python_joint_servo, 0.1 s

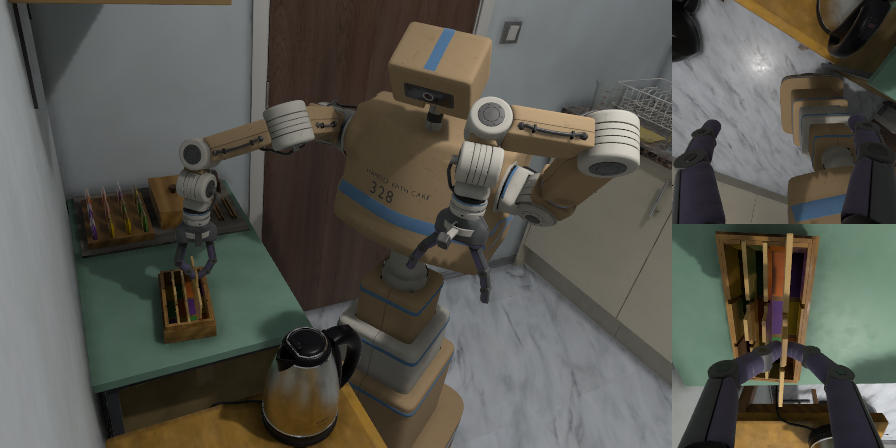R joints 115 -19 125 95 60 15 52, 440 -353 109, 7 1 -100, -79 61 -5, 0, tips 0 -8 145, 0 7 146. L joints 146 23 -112 101 -84 48 -108, 352 210 338, 0 0 -100, 0 -100 0, 126, tips 0 75 146, 0 -74 147. Torso joints 435. Base. Camera 1147 415 937, -73 -42 -54, -55 83 10
right.servo_j([2.014, -0.325, 2.182, 1.663, 1.054, 0.266, 0.913])
right.gripper.move(0.000)
right.move_thumb(0.000, -0.008, 0.145)
right.move_index(0.000, 0.007, 0.146)
left.servo_j([2.549, 0.397, -1.949, 1.767, -1.458, 0.837, -1.893])
left.gripper.move(0.126)
left.move_thumb(0.000, 0.075, 0.146)
left.move_index(0.000, -0.074, 0.147)
torso.move(0.435)
base.move(0.000, 0.000, 0.000)

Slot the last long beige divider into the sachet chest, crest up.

right.servo_j([2.015, -0.322, 2.188, 1.671, 1.053, 0.263, 0.941])
right.move_thumb(0.000, 0.012, 0.134)
right.move_index(0.000, -0.024, 0.126)
left.servo_j([2.550, 0.398, -1.948, 1.768, -1.458, 0.837, -1.892])
